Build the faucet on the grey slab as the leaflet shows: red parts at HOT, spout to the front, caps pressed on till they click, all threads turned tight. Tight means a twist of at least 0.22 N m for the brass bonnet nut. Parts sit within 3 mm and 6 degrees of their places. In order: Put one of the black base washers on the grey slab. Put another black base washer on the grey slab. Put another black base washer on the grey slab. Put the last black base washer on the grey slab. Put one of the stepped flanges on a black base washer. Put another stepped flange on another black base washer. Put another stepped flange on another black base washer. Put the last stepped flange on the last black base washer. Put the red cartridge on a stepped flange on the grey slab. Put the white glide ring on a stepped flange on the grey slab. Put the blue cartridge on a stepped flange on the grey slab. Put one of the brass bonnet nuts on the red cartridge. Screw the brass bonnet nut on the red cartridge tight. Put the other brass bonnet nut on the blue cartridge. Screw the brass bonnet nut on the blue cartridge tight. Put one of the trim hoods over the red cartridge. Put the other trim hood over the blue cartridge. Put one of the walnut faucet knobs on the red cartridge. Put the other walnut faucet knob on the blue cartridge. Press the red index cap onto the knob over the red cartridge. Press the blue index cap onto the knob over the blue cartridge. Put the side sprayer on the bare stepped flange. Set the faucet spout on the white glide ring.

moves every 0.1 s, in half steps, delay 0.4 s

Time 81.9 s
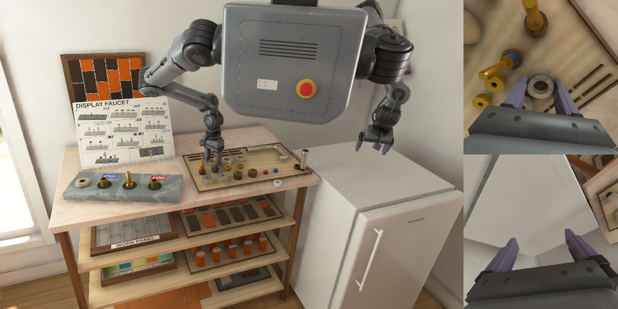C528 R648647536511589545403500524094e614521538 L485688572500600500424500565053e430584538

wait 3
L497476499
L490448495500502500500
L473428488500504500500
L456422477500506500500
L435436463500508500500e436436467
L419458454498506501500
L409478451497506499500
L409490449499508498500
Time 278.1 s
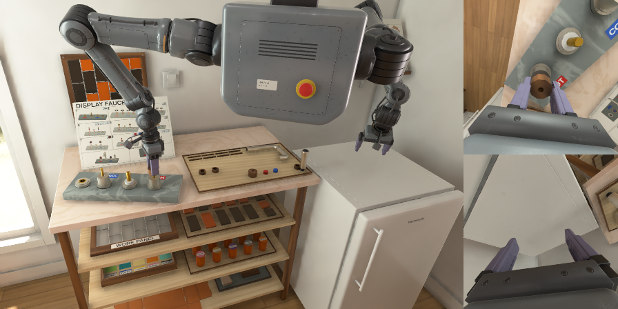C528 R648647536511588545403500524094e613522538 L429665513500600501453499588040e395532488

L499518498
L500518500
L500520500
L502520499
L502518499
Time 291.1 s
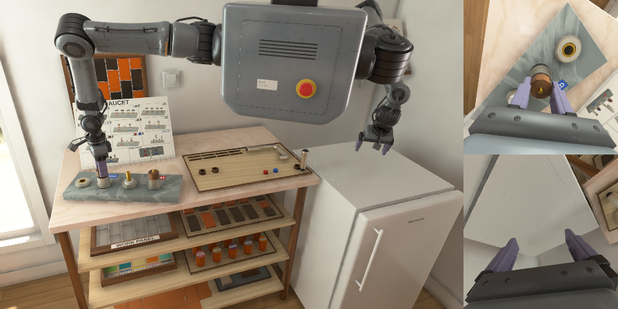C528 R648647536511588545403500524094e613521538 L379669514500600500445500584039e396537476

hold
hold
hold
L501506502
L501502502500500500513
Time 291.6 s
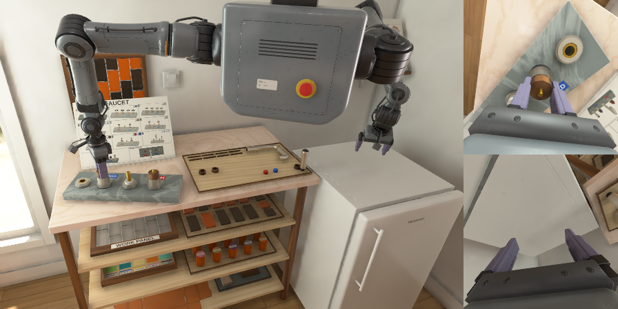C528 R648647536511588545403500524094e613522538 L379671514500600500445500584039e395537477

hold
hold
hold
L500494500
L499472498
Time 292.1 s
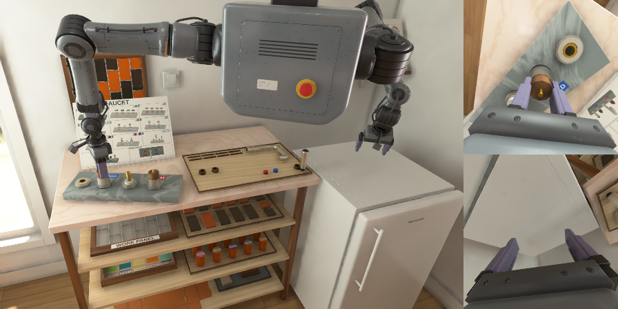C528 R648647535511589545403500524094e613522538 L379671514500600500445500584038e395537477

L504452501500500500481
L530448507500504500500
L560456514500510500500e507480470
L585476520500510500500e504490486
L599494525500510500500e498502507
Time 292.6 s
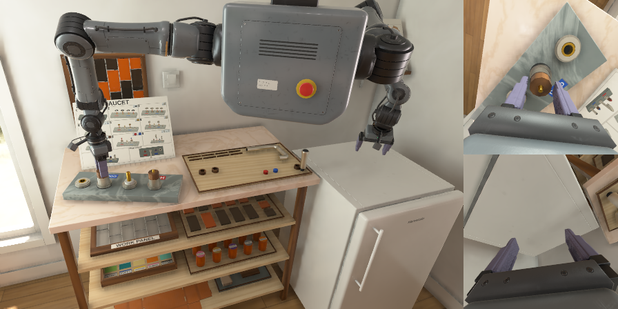C528 R648647536511588545403500524094e613521538 L379667514500600500445500584051e396536476

L606502527500510500500e495510523
L606504527499510498500e494516532
L606504525499510498500e493518542
L606502525500510500500e493522549
L606502525500510500500
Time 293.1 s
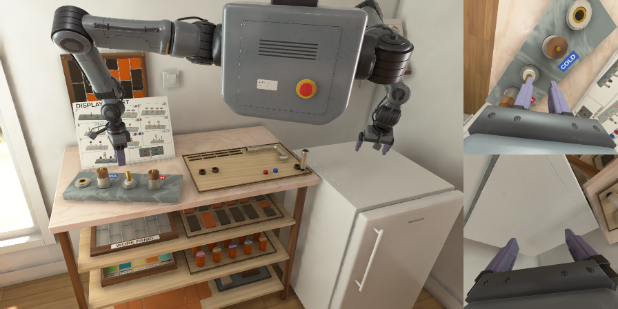C528 R648646536511588545403500524094e613521538 L400659519500600500452500588032e397532471

L606502525500512500500
L606502525499512498500
L606502527499510498500
L606502525500510500500
L606502525500510500500
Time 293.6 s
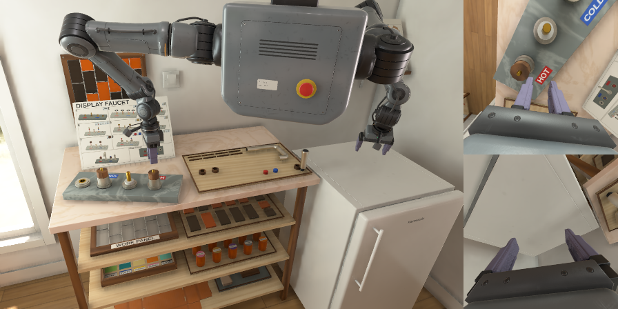C528 R648647536511589545403500524094e613521538 L430660526500600500461500592032e395537483

L606502525500510500500
L606502527500510500500e561534629
L606502527500510500500e575530627
L606502527500510500500e591530619
L608502525500510500500e598528608
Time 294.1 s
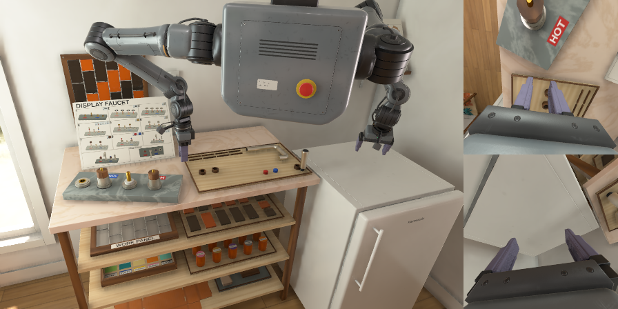C528 R648647536511588545403500524094e613521538 L456661532500600500470500595032e400546513

L606502525500510500500e601526592
L606502525499510498500e607520578
L606502525499510498500e609518564
L606502525500510500500
L606502525500512500500
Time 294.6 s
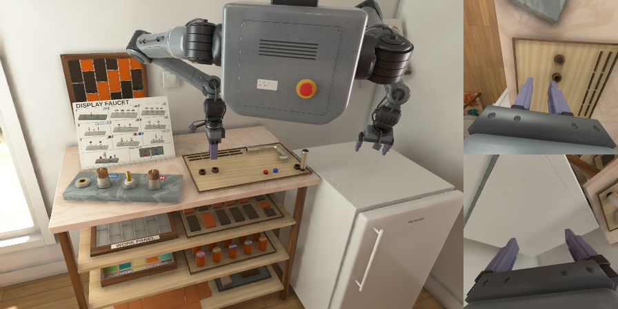C528 R648647536511589545403500524094e613522538 L489661540500600500481500598032e422554546

L606504525500512500500
L604508526500510500500
L601520525500510500500e603516516
L594534523500510500500e597520507
L573554517500510500500e579530496
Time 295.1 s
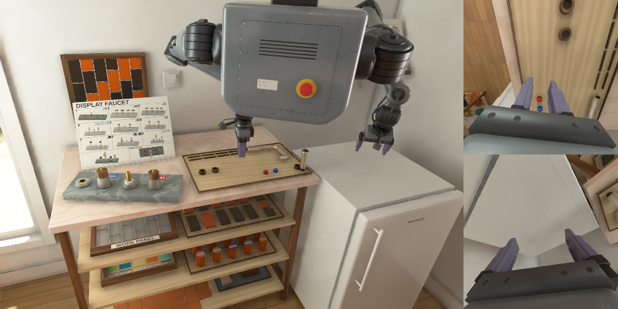C528 R648647536511588545403500524094e613521538 L519662547500600500491500600032e452560563

L550568510500508500500e557538489
L527562506e534532488
L512546504
L503524503
hold
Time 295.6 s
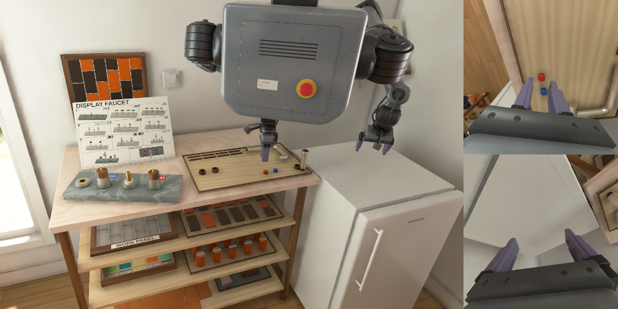C528 R648647536511588545403500524094e613521538 L542670553500600500500500600032e479566567

hold
L498518501
L498534501
L499536498
L500530500502500499468
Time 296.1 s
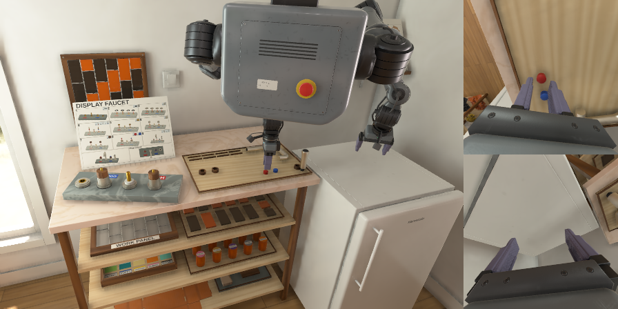C528 R648647536511589545403500524094e613521538 L546680554499600500501500600032e485572564

L498518501
L498506501
hold
L501500502
hold
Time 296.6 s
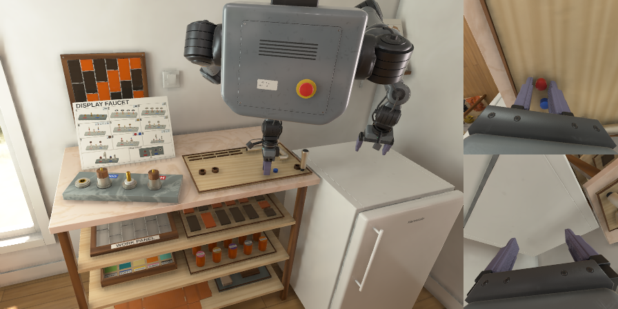C528 R648647536511589545403500524094e613521538 L546688554500600500501500600032e486576562

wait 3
L497476499500498500500
L495450498500494500500
L486426496500490500500e472460518
L478412493498486501500e462452519
L466408493498482501500e455450517
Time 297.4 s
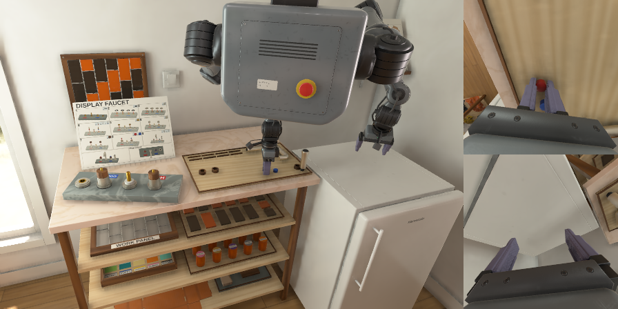C528 R648647536511588545403500524094e613521538 L546688554500600500501500600020e486576562

L454412490498482501500
L435430488498482501500
L418448488500482500500
L405470488500482500500
L399488488499482503500
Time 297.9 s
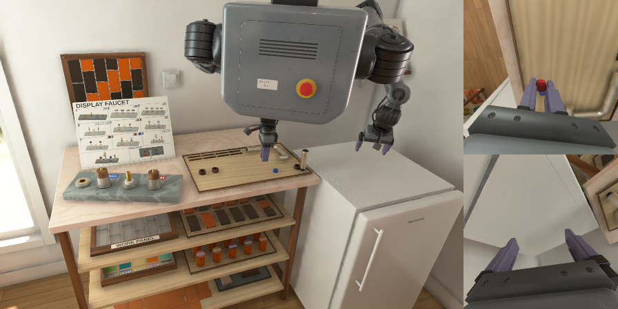C528 R648647536511588545403500524094e613522538 L541668552500600500490500600020e477565567

L396496487498482501500e397482465
L399498488500482500500
L398498486500482500500
L398498480500482500500
L399498475500482500500
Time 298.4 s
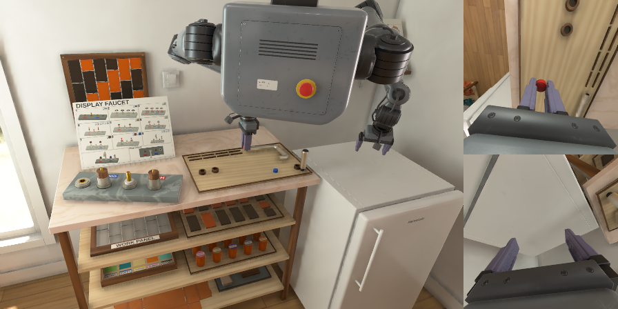C528 R648647536511589545403500524094e613522538 L518655549500600500473500596020e452558564

L402498472501482502500
L404498467498482501500
L404498465500482500500
L404498461500482500500
L407498456500482500500
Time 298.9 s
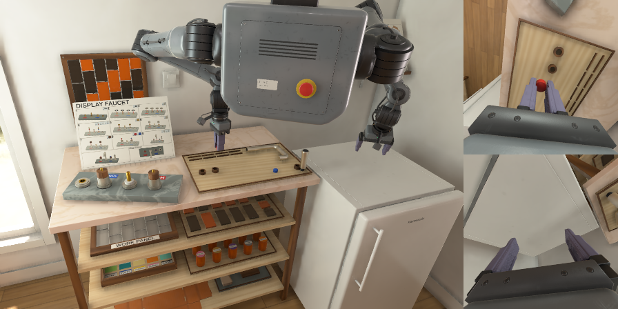C528 R648647536511589545403500524094e613522538 L489654545500600500457500590020e423553547

L410498453500482500500
L411498450500482500500
L410498448500482500500e475462365
L412498447500482500500e486466367
L421502453500484500500
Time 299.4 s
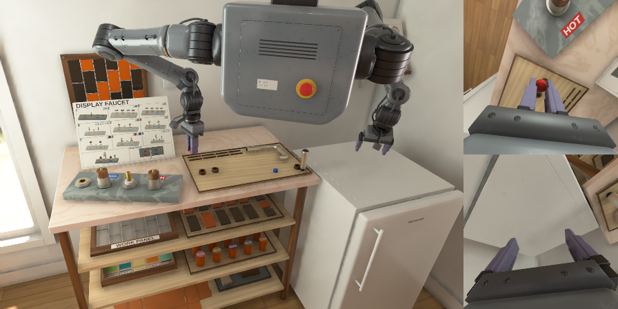C528 R648647536511589545403500524094e613521538 L463654534500600500441500581020e401546517

L432506462500488500500
L456518477501492502500
L482528489
L497520499
L500506500
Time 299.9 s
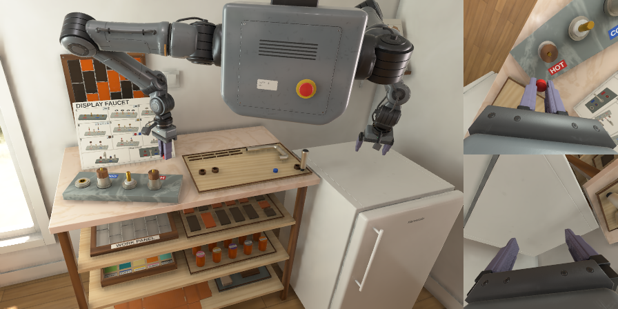C528 R648647535511589545403500524094e613522538 L439653520500600500429500570020e395536482

hold
hold
L489504487499500498500
L479508475
L483516481e501502485
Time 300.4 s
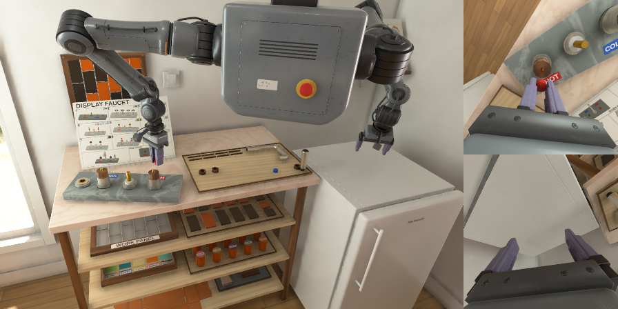C528 R648647536511588545403500524094e613521538 L433658517499600500426499568020e395535479

L493520492
L497514499
L497504499
hold
hold
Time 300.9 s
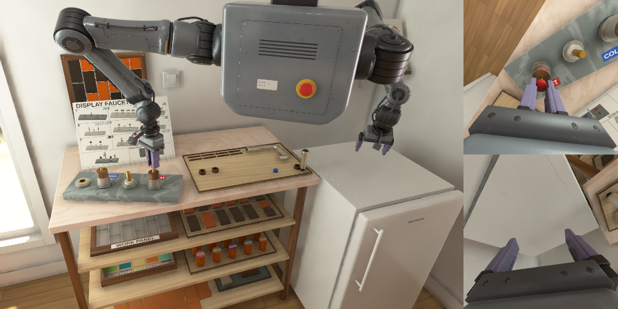C528 R648647535511589545403500524094e613521538 L429660513500600500426500567020e396534476

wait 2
L500502500
L501506502e499500515
L501510502e498500520
L500510500e499498522
L500508500e499496522
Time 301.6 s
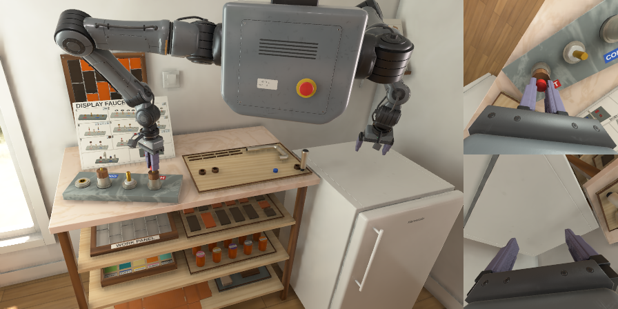C528 R648647536511589545403500524094e613521538 L429661513500600500426500568020e396534477

L500508500e499496522
L500508500
hold
L500500500
hold
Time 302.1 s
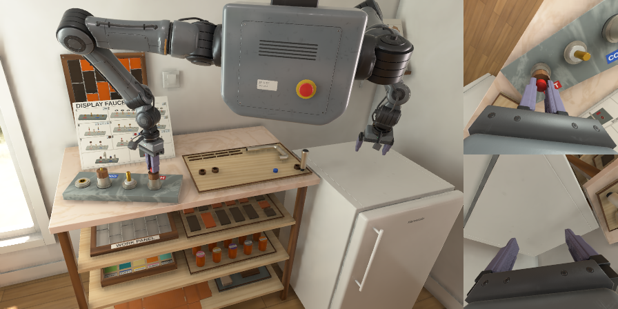C528 R648647535511589545403500524094e613521538 L429664513500600500426500568020e395534482

hold
hold
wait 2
L500504500
L500508500e500502519
L500512500e500500523
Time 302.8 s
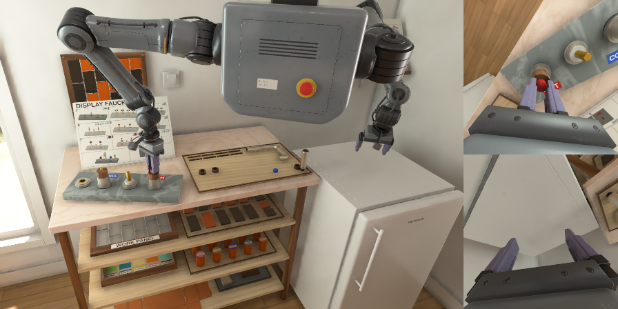C528 R648647536511589545403500524094e613521538 L429664513500600500426500568020e395534483

L502516499e500504523
L502520499e500510525
L502522499
hold
hold
L500516500
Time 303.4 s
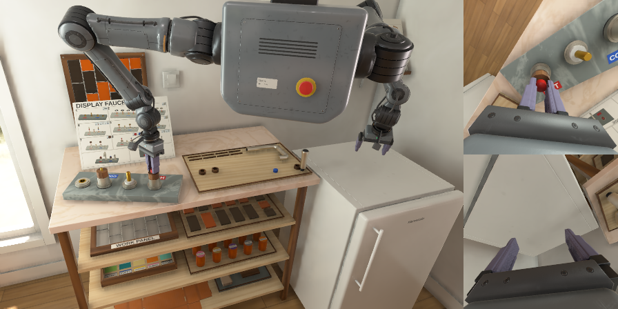C528 R648647536511588545403500524094e613521539 L429665513500600500426500568020e395533486

hold
L500514500
L500508500
L500502500501500502514
hold
L500502500500500500500
hold
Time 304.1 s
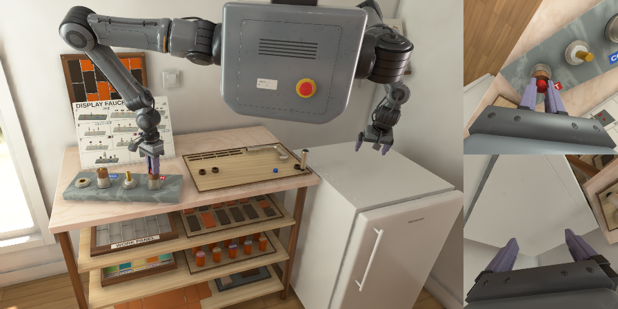C528 R648647536511588545403500524094e613522538 L429666513500600500426500568020e395533487

hold
hold
L500496500
L500474500
R500500500 L505456502500502500497
L530460519500508500500
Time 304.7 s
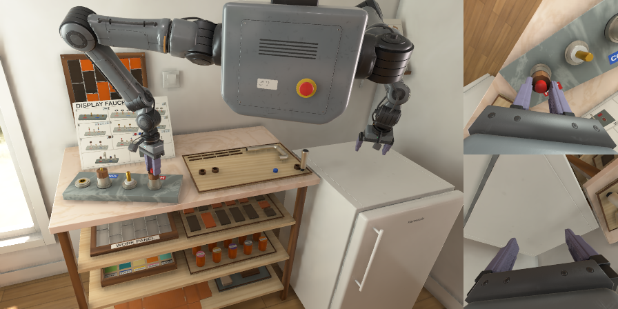C528 R648647536511588545403500524094e613521538 L429666513500600500426500568034e395533487

L559474537500512500500
L580488549500512500500
L588498553500512500500
L588502554500514500500
L588502554500514500500
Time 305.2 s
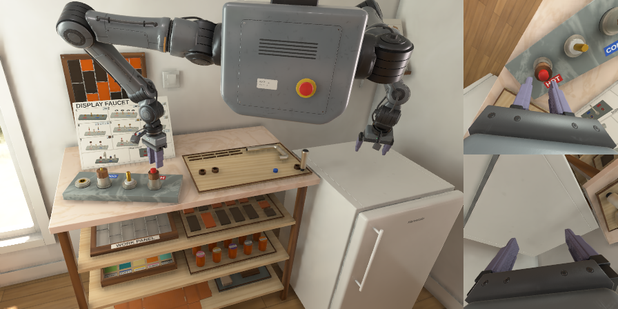C528 R648647535511589545403500524094e613521538 L434658516500600500429500571034e395530483

L590502552500514500500
L591504549500514500500
L590504547498512501500e560544615
L593502544498512501500e570534613
L595502542500514500500
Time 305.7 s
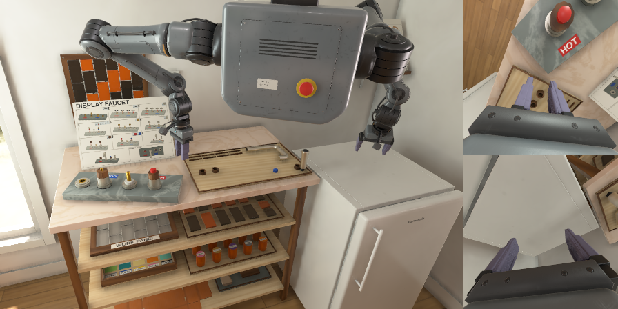C528 R648646536511588545403500524094e613521538 L456657529500600500438500578031e398543508

L596504535500514500500
L598504532500514500500
L599502530500514500500
L599502525500512500500e597518566
L601502523500512500500e600514559
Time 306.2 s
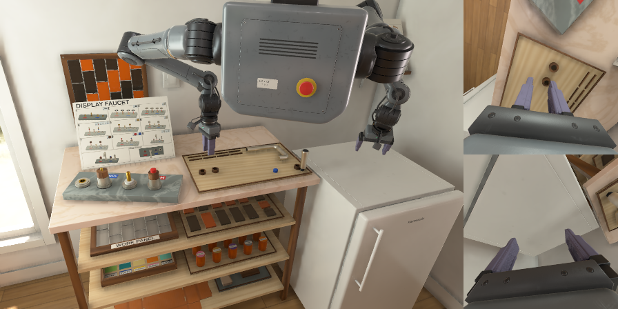C528 R648646536511588545403500524094e613521539 L484658543500600500450500586031e416555539

L601502518500514500500e600518546
L602502514500514500500e608502544
L601502512500514500500e607488540
L601502516502514499500e605494528
L602508514502512499500e600508514
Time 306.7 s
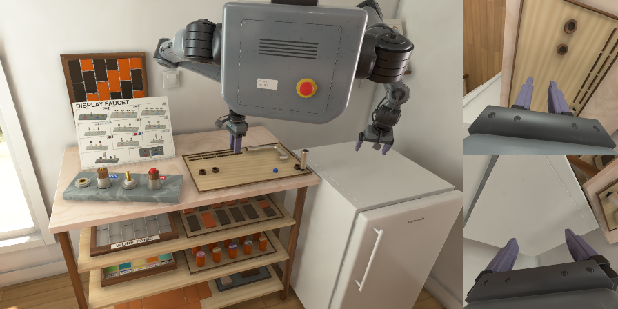C528 R648647536511588545403500524094e613521538 L512659550500600500461500592031e442562559

L599516513500512500500e597514505
L591534513499514498500e590520497
L579554515499514498500
L555566513500512500500
L535568511502510499500
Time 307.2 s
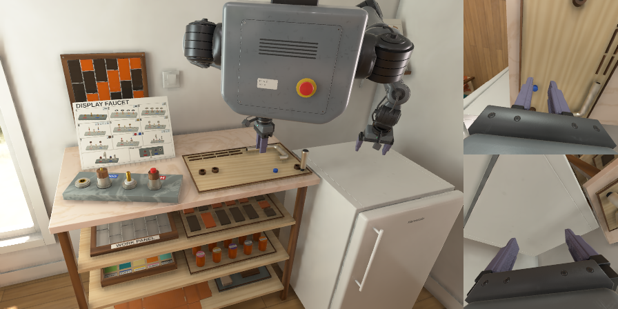C528 R648646536511589545403500524094e613521538 L541660554500600500473500596031e472562567

L517560507
L505544502
L501522502500500500500
L500506500
hold
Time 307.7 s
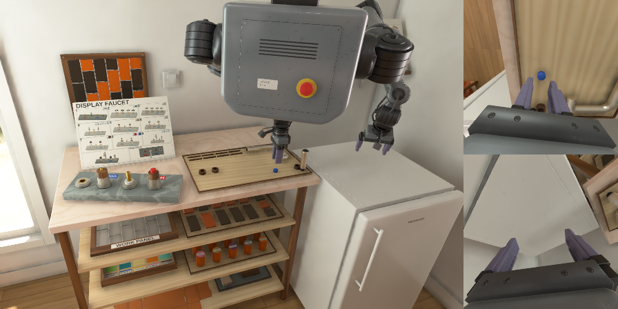C528 R648646536511589545403500524094e613521538 L558676557500600500484500599031e493570564

L500500500
L500504500
L500518500
L500532500
L500534500
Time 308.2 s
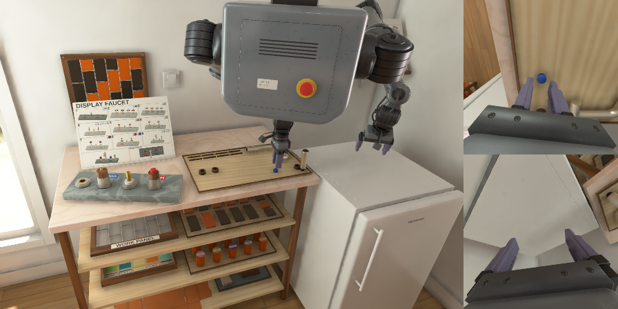C528 R648646536511588545403500524094e613521538 L558680558500600500484500599031e495574562

L498530501500500500468
L498518501
L500508500
hold
hold
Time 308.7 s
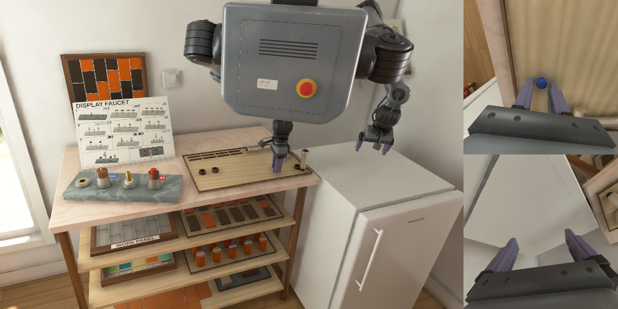C528 R648647536511589545403500524094e613521538 L558687558500600500484500599031e496577560

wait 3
L497474499
L493444498500498500500
L483422499500494500500
L475406496500492500500
L461404490500492500500
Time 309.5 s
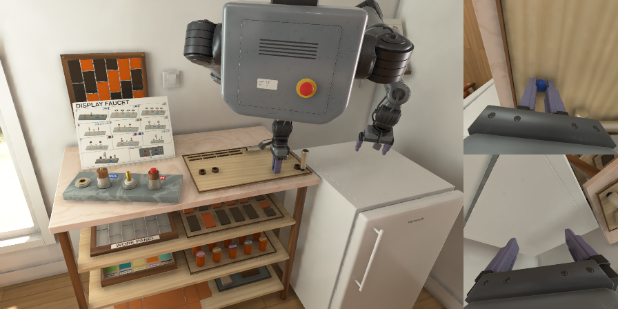C528 R648647536511589545403500524094e613521538 L558688558500600500484500599021e497578560

L447412486498494501500e445442523
L424434482498492501500e435436520
L406456479499492503500e417454509
L396478474499492503500e406480496
L394492473500492500500e397492484
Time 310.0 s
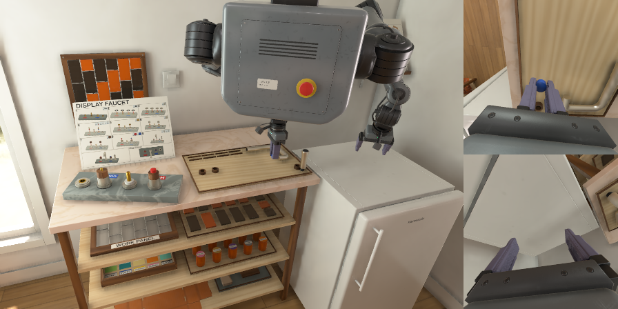C528 R648646536511588545403500524094e613521538 L552667557501600501479499598021e485568566

L394498475500492500500e395488479
L394498475498492501500
L394500475498492501500
L394500473500494500500
L394498473500494500500
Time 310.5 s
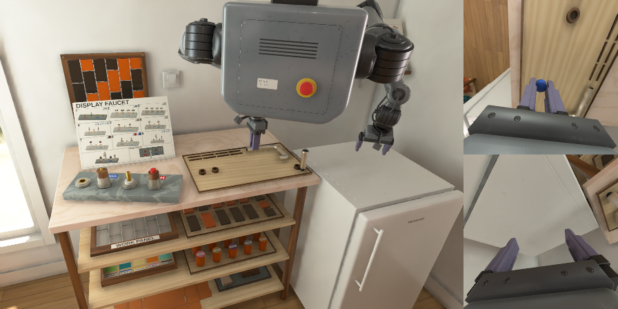C528 R648647536511588545403500524094e613521538 L527655551500600500472500596021e461558567

L394498475500492500500
L392500475501492502500
L394500475501492502500
L394498475500492500500
L394498475500492500500
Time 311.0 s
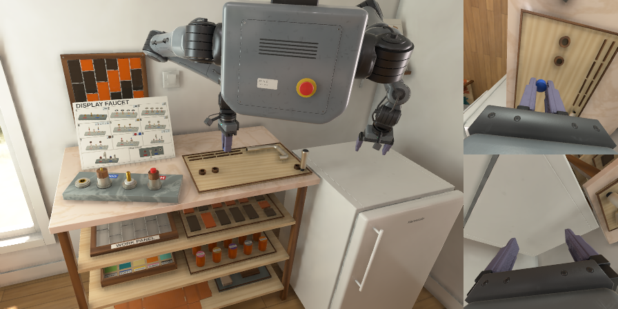C528 R648647536511589545403500524094e613521538 L497655543501600500465500594021e431555553

L394498475500492500500
L394498475500492500500
L392498475500492500500
L392498475500492500500
L394498475500492500500e487468388
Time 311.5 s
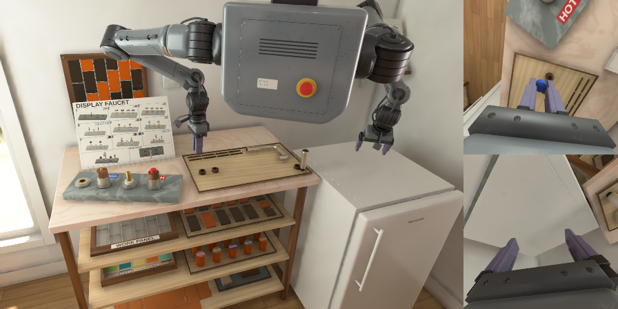C528 R648647536511589545403500524094e613521538 L467654536500600500458500591021e404547524

L394498475500492500500e496472402
L396500474500492500500e503474415
L394498475501492502500e506480432
L395498477501492502500e508482442
L395498477500492500500
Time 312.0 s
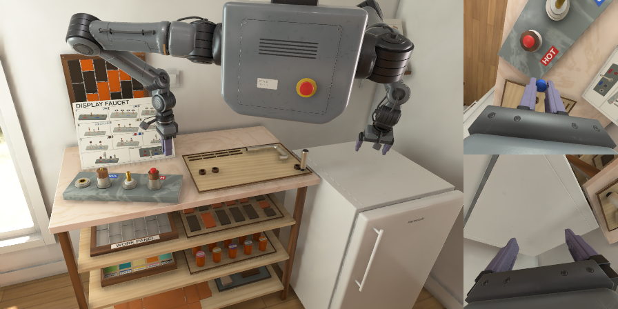C528 R648647536511589545403500524094e613521538 L440654530500600500452500587021e395537490

L394498475500492500500
L394498475500494500500
L401502477501494502500e504496486
L415506480501494502500e501504491
L447518488
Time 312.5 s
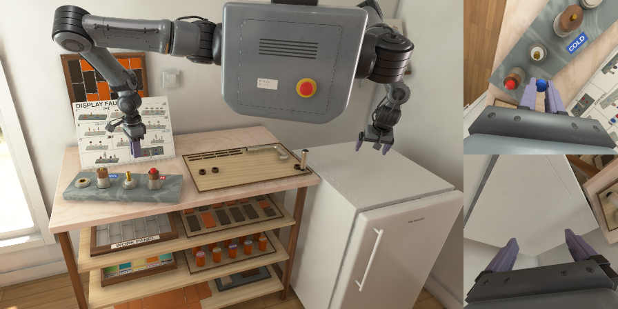C528 R648646536511589545403500524094e613521538 L408653523500600500444500583021e397531471

L477530495498498501500
L496522499
hold
hold
hold
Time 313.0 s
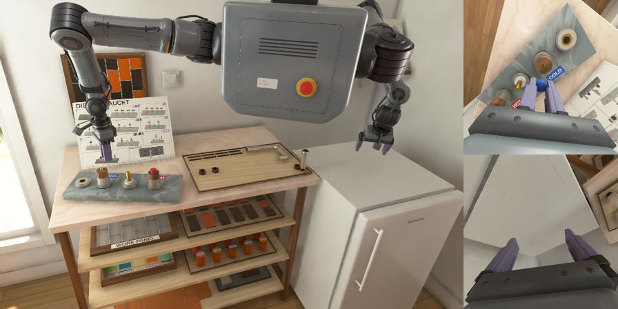C528 R648647536511589545403500524094e613521539 L384655517500600500440500580020e397530468

L488504489e502510489
L475510481e502508489
L480516484
L492518494
L500514500
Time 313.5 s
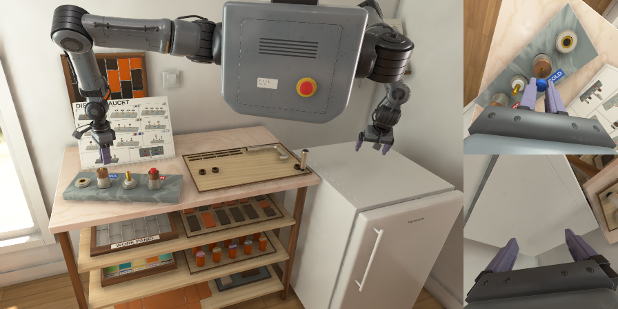C528 R648647536511589545403500524094e613521539 L383658517500600500440500580020e397531470

hold
hold
hold
L500500500
L500504500
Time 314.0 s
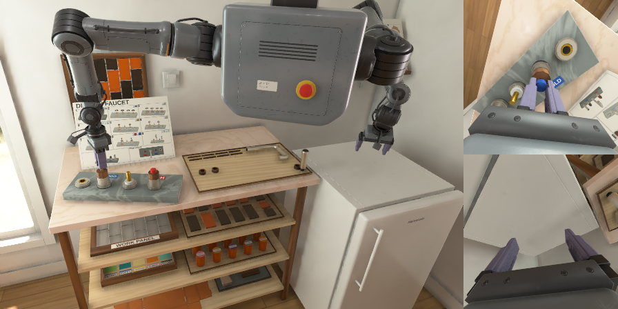C528 R648646536511588545403500524094e613521538 L380662514500600500440500580020e397533470

L500508500
L500510500
L500508500
L501508502
L501508502
L500506500
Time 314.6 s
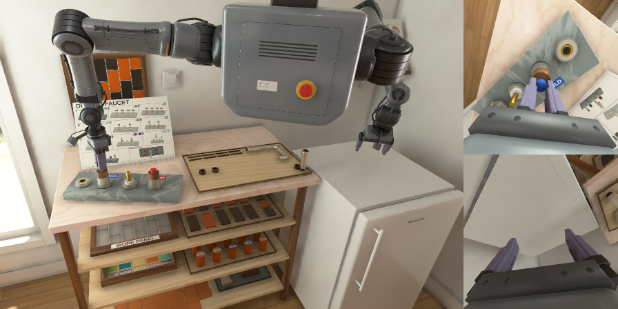C528 R648647536511589545403500524094e613522538 L379663514500600500440500580020e397534471

L500500500
hold
hold
hold
hold
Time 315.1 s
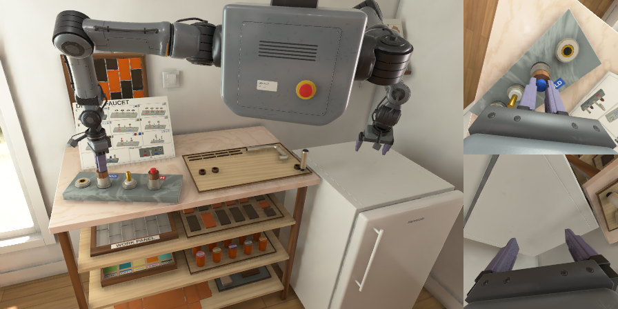C528 R648647536511589545403500524094e613521538 L379664514500600500440500580020e396535472

hold
L502504499
L502508499
L502512499
L502516499
L502520499
L503522501
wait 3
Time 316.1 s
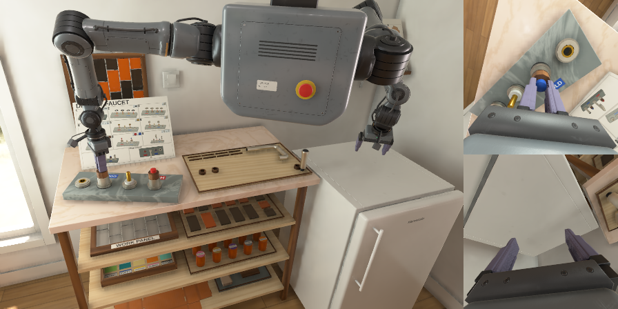C528 R648647536511589545403500524094e613522538 L379665514500600500440500580021e396535473

L503508501
L503504501500500500514
L503502501
hold
hold
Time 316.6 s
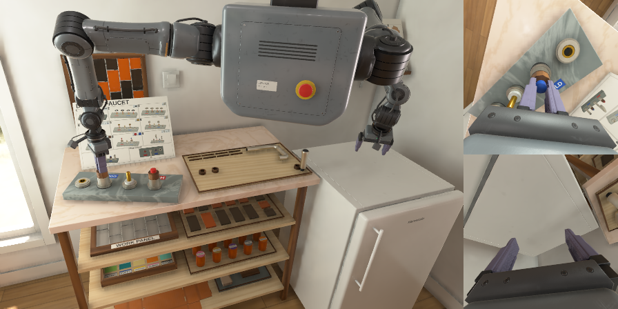C528 R648647536511589545403500524094e613522538 L379666514500600500440500580021e396535473

L500498500
L500476500
L507452502500502500510
L531442511500504500500
L560446522500506500500
